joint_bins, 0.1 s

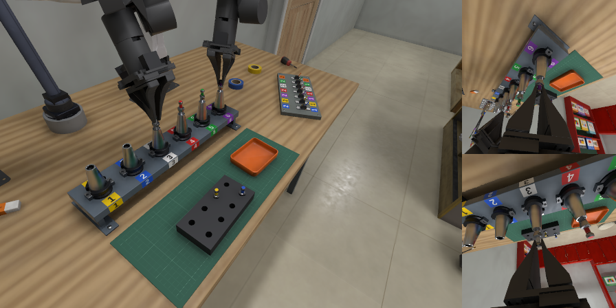R joints 57 28 63 74 120 62, 339 34 154, 55 -9 -83, 16 99 0, 9. L joints -1 0 96 74 67 -67, 356 275 151, 16 -39 -91, 93 37 0, 9. Camera 686 -269 472, -32 65 -69, 85 52 9

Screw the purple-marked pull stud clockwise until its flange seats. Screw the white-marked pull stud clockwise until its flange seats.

128 130 124 133 130 136 0 128 130 126 131 127 121 0
